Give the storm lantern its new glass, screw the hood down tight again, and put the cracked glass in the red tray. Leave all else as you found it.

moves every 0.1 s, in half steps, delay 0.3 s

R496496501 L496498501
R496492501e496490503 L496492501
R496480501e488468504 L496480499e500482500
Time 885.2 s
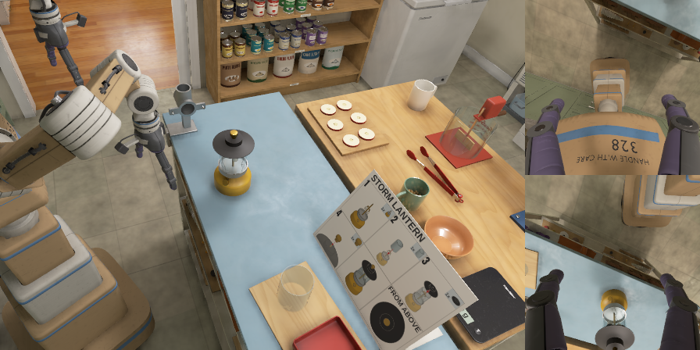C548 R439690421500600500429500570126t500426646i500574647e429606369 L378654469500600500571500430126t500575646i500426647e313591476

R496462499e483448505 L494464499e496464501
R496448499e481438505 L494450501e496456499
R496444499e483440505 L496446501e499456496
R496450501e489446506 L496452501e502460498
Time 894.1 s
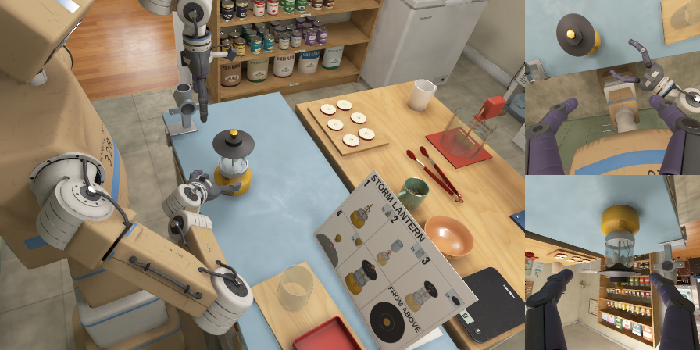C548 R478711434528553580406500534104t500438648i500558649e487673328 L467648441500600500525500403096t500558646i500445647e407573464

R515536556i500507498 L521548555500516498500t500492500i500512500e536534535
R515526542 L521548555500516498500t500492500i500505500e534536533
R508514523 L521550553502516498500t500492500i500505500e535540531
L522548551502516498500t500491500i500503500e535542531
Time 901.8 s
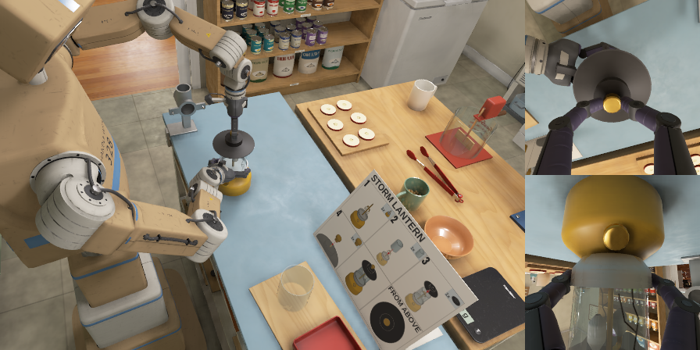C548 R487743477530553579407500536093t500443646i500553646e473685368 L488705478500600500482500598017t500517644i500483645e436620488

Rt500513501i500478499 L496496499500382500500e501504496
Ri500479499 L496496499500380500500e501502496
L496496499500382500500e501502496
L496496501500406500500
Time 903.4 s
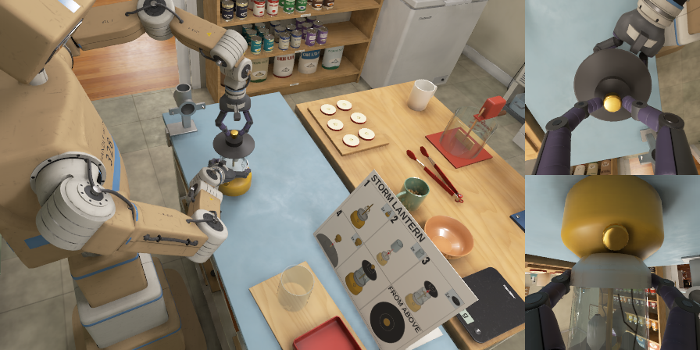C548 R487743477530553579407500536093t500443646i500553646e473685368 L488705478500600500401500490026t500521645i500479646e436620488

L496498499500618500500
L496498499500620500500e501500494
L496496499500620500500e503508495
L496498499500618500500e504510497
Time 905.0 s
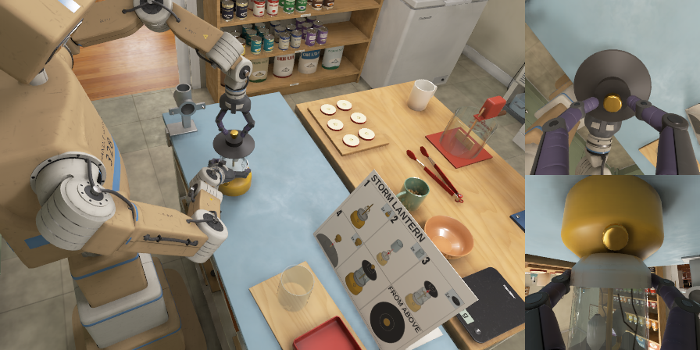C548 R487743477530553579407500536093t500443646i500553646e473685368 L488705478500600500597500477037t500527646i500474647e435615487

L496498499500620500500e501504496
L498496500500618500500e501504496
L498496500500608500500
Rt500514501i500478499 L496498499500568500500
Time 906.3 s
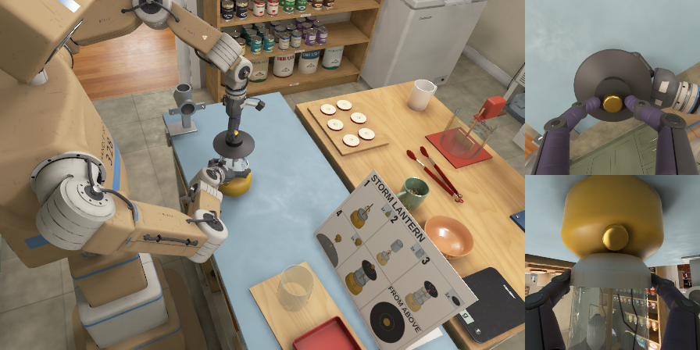C548 R487743477531553579407500536093t500443646i500553646e473685368 L488705478500600500481500402030t500524646i500477647e435613486

Lt500483493i500528487
Lt500474486i500542475
L496498499500496498500t500474486i500541475
L496498499500476498500t500472485i500542474
Rt500515501i500478499 L496498499500448500500
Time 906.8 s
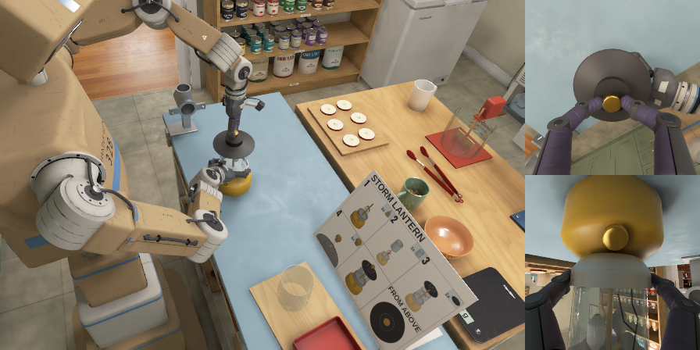C548 R487743477531553579407500536093t500443646i500553646e473685368 L488705477500600500481500402020t500518645i500481646e435613486

L496498499500418500500
L496498499500394500500
L496498499498384500500
L496498499500380500500
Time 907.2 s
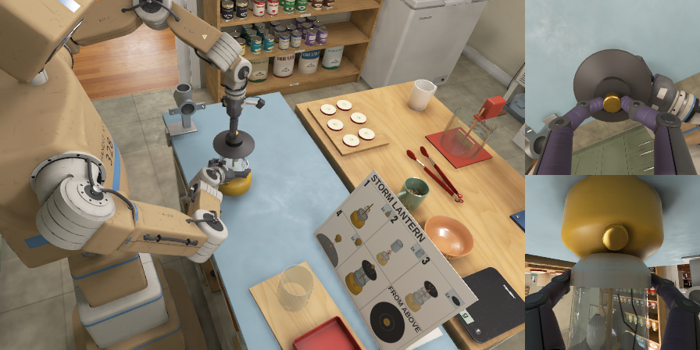C548 R487743477531553579407500536093t500443646i500553646e473685368 L488705477500600500501500400018t500517645i500483645e435614487

L496498499500380500500
L496498499500382500500e505510491
L496498499500382500500e503502491
L496498499500382500500e503504491
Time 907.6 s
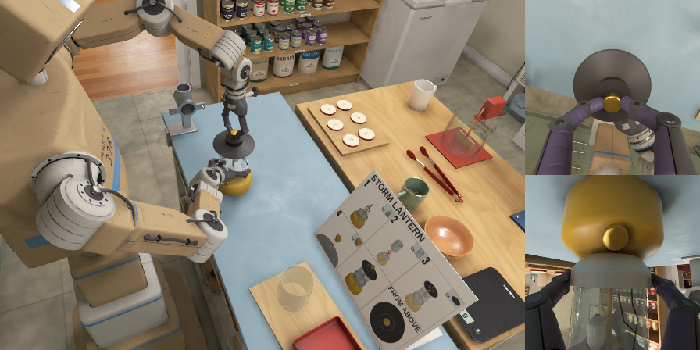C548 R487743477531553579407500536093t500443646i500553646e473685368 L488705477500600500567499426018t500517645i500483645e436619488

L496498499500382500500e501504496
L496498499500380500500e503502491
L496498499500382500500
L496498499500382500500e501504496
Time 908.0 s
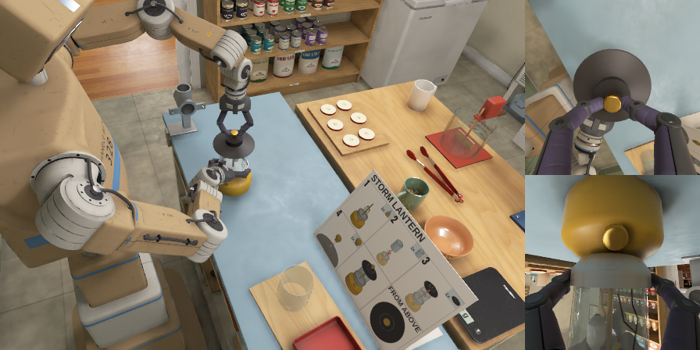C548 R487743477531553579407500536093t500443646i500553646e473685368 L488705477500600500599500517018t500517645i500483645e436620488

L496498499500380500500e501498494
L496498499500380500500e501502496
L496498499500382500500e501502496
L496498499500380500500e501502496
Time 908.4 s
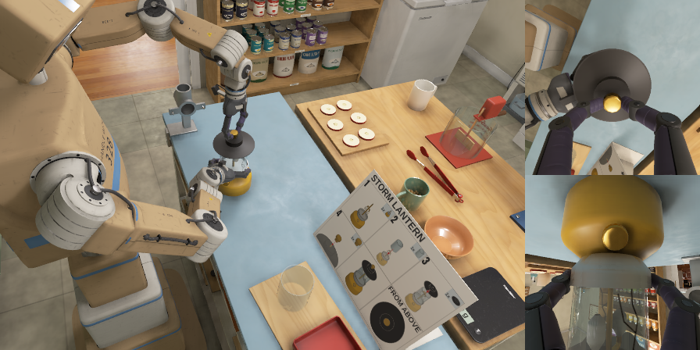C548 R487743477531553579407500536093t500443646i500553646e473685368 L488705478500600500557500582018t500517645i500483645e436620488

L496498499500382500500e501502496
L496498499500380500500
L496498499500380500500e502508498
L495498497500380498500e500502500
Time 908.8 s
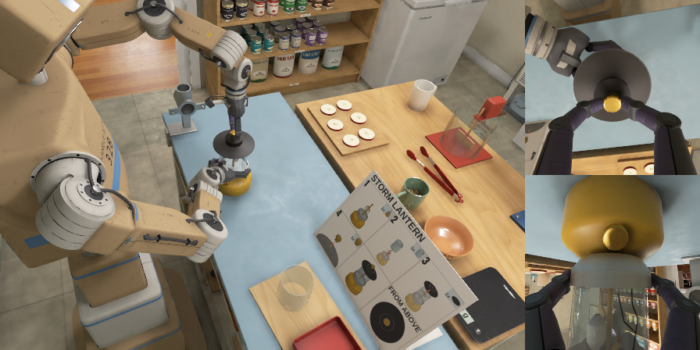C548 R487743477531553579407500536093t500443646i500553646e473684368 L488705478500600500462500592018t500517645i500483645e436620488

L496498499500382500500e501502496
L496498499498390500500e501502496
L495498497500432500500
L496498499500474500500
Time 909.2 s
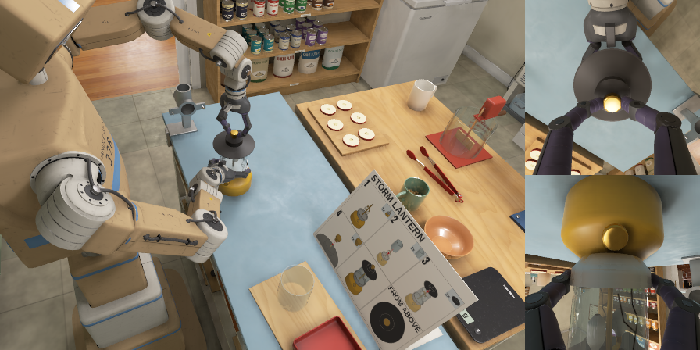C548 R487743477531553579407500536093t500443646i500553646e473685368 L488705478500600500404500527018t500517645i500483645e436620488

hold
hold
Rt500514501i500479499 L496498499500502500500t500485494i500523490
L496498499500504500500t500501500i500501500
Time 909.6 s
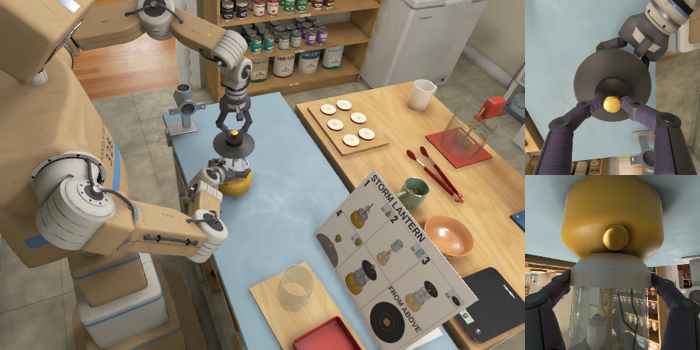C548 R487743477531553579407500536093t500443646i500553646e473685368 L488705478500600500403500474018t500517645i500483645e436620488

L496498499500506500500t500502500i500498500
L496498499500510500500t500504500i500496500
L496498499500526500500t500506500i500494500
L496496499500550498500t500507501i500493501
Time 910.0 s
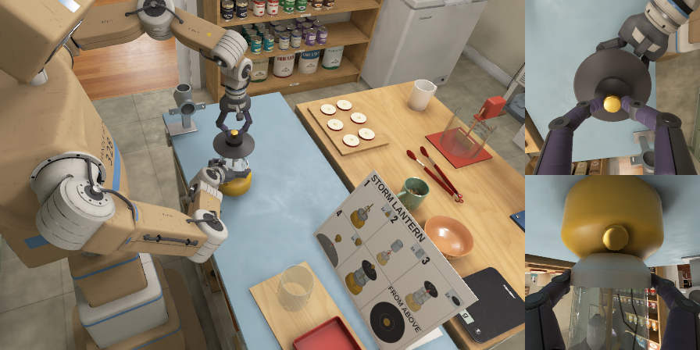C548 R487743477531553579407500536093t500443646i500553646e473685368 L488705478500600500403500475018t500518645i500483645e436620488

L496496499500580498500t500505501
L494496501502604500500
L496498499502614500500
L496498499500616500500
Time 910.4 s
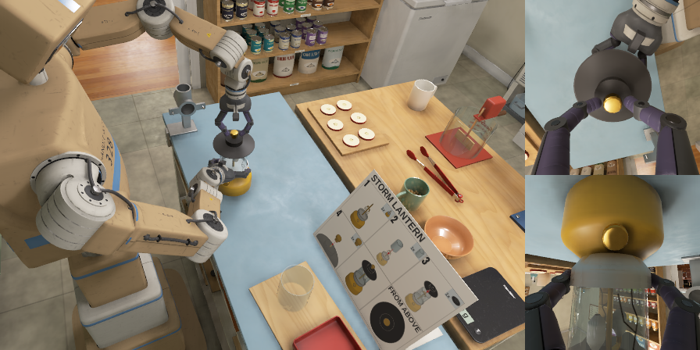C548 R487743477530553579407500536093t500443646i500553646e473685368 L488705477500600500400500496031t500525645i500477646e436619488

L496498499500620500500e501496494
L496496499500616500500e502504498
L496498499500618500500e503506495
L496498499500620500500e503504493
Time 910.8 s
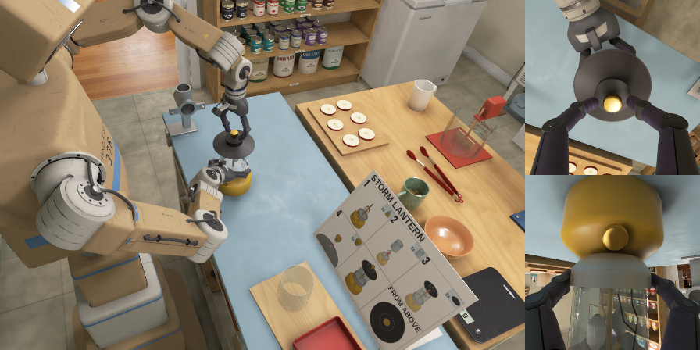C548 R487743477530553579407500536093t500443646i500553646e473685368 L488705478500600500431500572036t500527646i500474647e435615487

L496498499500620500500e503506493
L496496499500618500500e503506493
L496496499500618500500e503506493
L498498498502620498500e501502496
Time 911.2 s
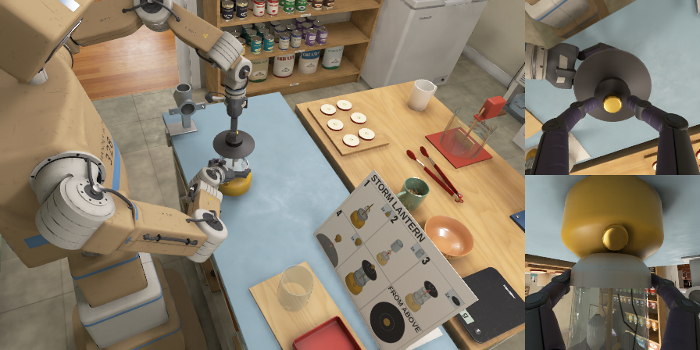C548 R487743477531553579407500536093t500443646i500553646e473684368 L488705478500600500512500599037t500527646i500474647e435615487

L498498498502620498500e502506498
L496496501500618500500
L496498501500620500500e503502493
L496498499502618500500e503508495
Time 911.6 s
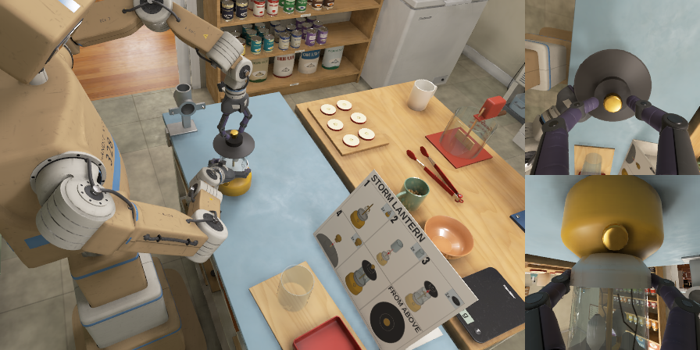C548 R487743477531553579407500536093t500443646i500553646e473685368 L488705477500600500585500553037t500527646i500474647e435615487

L496498499500618500500e503508495
L496498499500616500500e502506498
L496496499500616500500e501504496
L496498499500618500500e501504496
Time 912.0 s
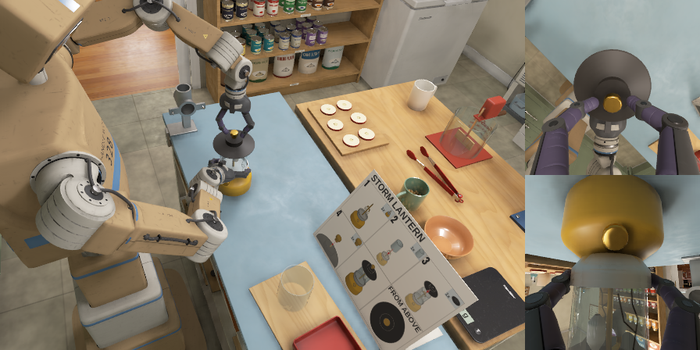C548 R487743477531553579407500536093t500443646i500553646e473684368 L488705478500600500594500466037t500527646i500474647e435615487

L498498498500620498500e501500496
L496498499500610498500
L496496501500570500500
L496496499500524500500
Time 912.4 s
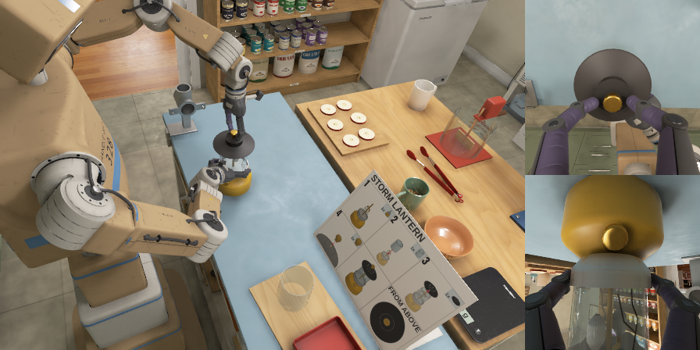C548 R487743477531553579407500536093t500443646i500553646e473685368 L488705477500600500533500406037t500527646i500474647e435615487

hold
hold
Lt500494500i500506500
Lt500497499i500504499
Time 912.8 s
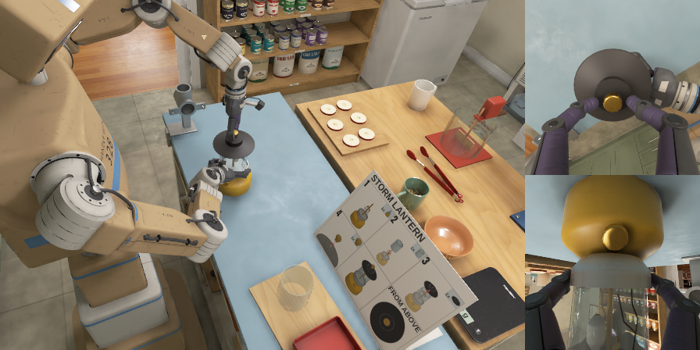C548 R487743477531553579407500536093t500443646i500553646e473685368 L488705478500600500480500402037t500527646i500474647e435613486

Lt500487496i500519494
Lt500496500i500505500
hold
Lt500496499i500508498
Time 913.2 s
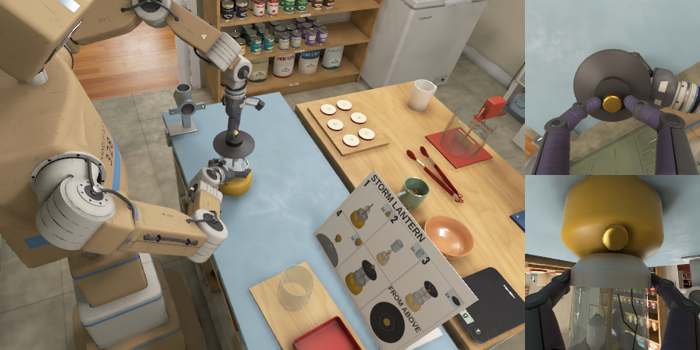C548 R487743477531553579407500536093t500443646i500553646e473685368 L488705477500600500481500402029t500523645i500478646e435613487

Lt500484493i500526488
Lt500473486i500540476
L498498498500496500500t500473486i500540475
L498498498500474500500t500472486i500541475
L496498499500448500500i500540475
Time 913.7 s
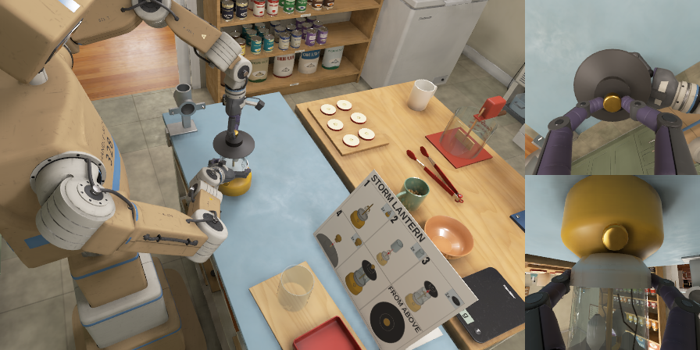C548 R487743477531553579407500536093t500443646i500553646e473685368 L488705478500600500481500402020t500518645i500482646e435613487

L496498499500418500500
L498498498500394500500
L498498498500384500500
L498498498500382500500
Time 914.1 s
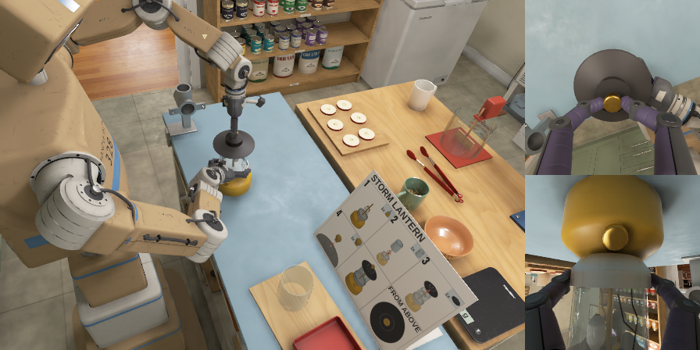C548 R487743477531553579407500536093t500443646i500553646e473685368 L488705478500600500508500400018t500517644i500483645e435614487

L496498501500382500500
Ri500480499 L496498501500382500500e505514493
L496498499500382500500e504506489
L496498499500380500500e503502491
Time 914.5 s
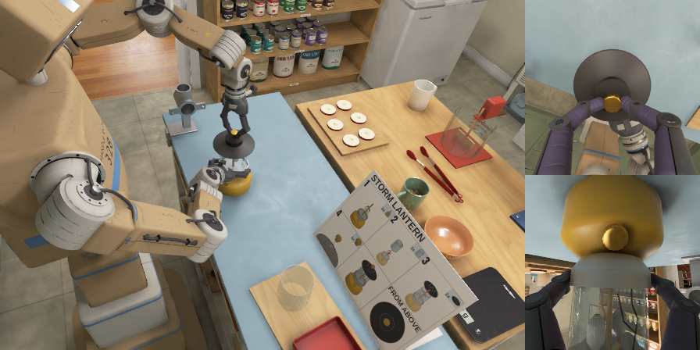C548 R487743477531553579407500536093t500443646i500553646e473685368 L488705477500600500582499443018t500517644i500483645e436619488

L496498501500382500500e503502491
L496498501500384500500e503504491
L496498499500380500500e503504491
L496498499500382500500e503502491
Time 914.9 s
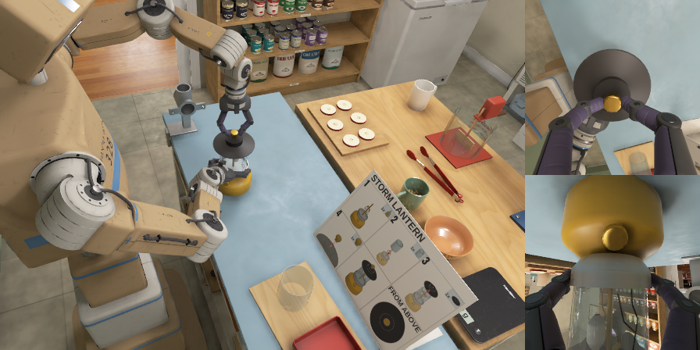C548 R487743477530553579407500536093t500443646i500553646e473684368 L488705477500600500596500528018t500517644i500483645e436620488

L496498501500380500500e503506493
Rt500513501i500481500 L496498499500382500500e503506493
L496498499500382500500e501504496
L496498499500382500500e501502496
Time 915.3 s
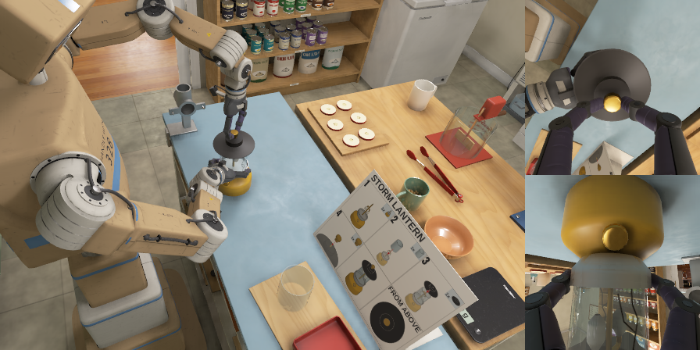C548 R487743477531553579407500536093t500443646i500553646e473685368 L488705478500600500537500593018t500517644i500483645e436620488

L496498499500382500500e501504496
L496498499500380500500e501504496
L496498499500380500500e502508498
L496498499500380500500e502506498
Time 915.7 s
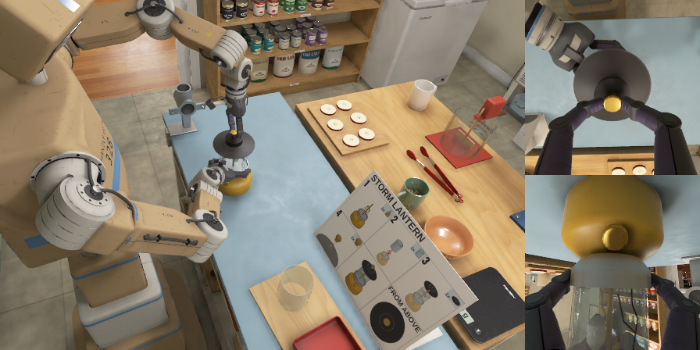C548 R487743477530553579407500536093t500443646i500553646e473685368 L488705478500600500451500587018t500517644i500483645e436620488

Rt500514501i500480499 L496498499500382500500e501502496
L496498499500388500500
L496498499500432500500e502506498
L496498499500478498500
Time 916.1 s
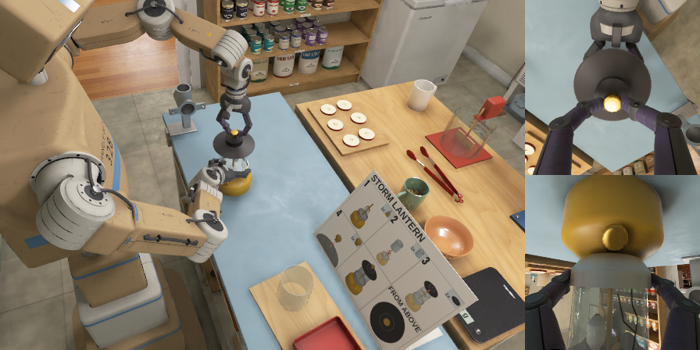C548 R487743477530553579407500536093t500443646i500553646e473685368 L488705478500600500401500516018t500517644i500483645e436620488

hold
Rt500513501i500482500 L496498499500500500500
hold
hold
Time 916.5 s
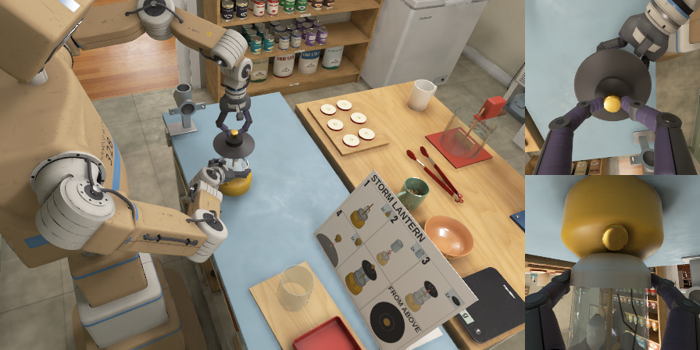C548 R487743477531553579407500536093t500443646i500553646e473684368 L488705478500600500403500474018t500517644i500483645e436620488

L496498499500502500500t500479490i500532483
L496498499500504500500t500493497i500512496
L496498499500506500500t500501500i500499500
L496498499500508500500t500503500i500497500
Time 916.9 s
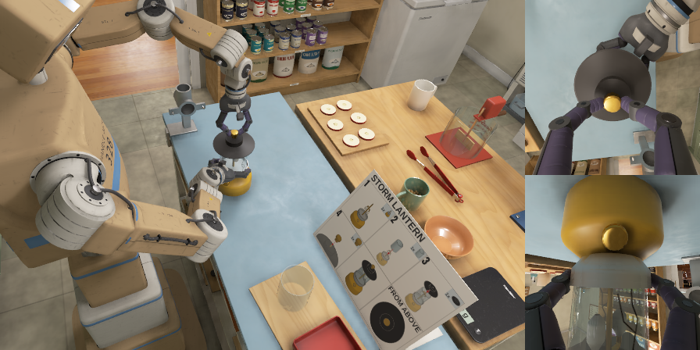C548 R487743477531553579407500536093t500443646i500553646e473684368 L488705478500600500403500474018t500517644i500483645e436620488

L496498499500526500500t500504500i500495500
L496498499500550500500t500507501i500493501
L496498501500580500500t500507501i500493501
L496496501500604500500t500504501i500495501
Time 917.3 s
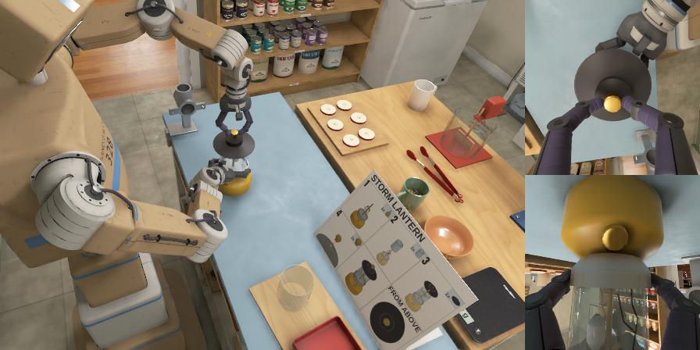C548 R487743477531553579407500536093t500443646i500553646e473684368 L488705478500600500402500481023t500521645i500481645e436620488

L496496499500616500500
L496496499500616500500
L496498499500618498500e499494496
L496498499500616498500e500504502
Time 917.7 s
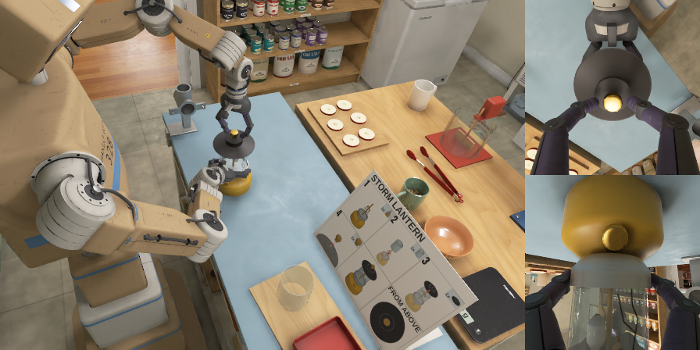C548 R487743477531553579407500536093t500443646i500553646e473684368 L488705478500600500406500535036t500527646i500474646e436618487

L496498501500620500500e502506498
L496498499500618500500e503506495
L495496497500618500500e503504493
L496496499502616500500e503504493
